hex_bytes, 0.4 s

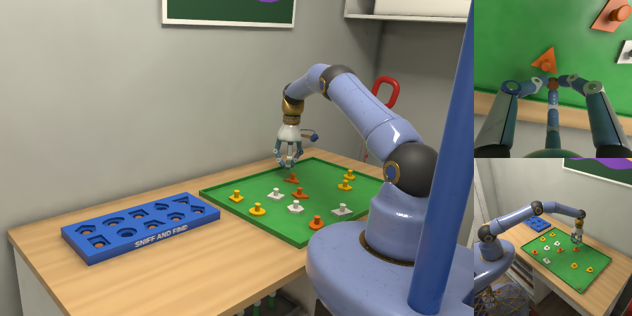R 202 482 1374, 0 100 1, -90 0 -45, 17, tips 0 -17 146, 14 9 146, -14 8 146. Base. Camera 553, 2 32 95, 100 -5 0

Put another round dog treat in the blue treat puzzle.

8018047FF800800800FB68008008008008008008008008007FC91F7FF
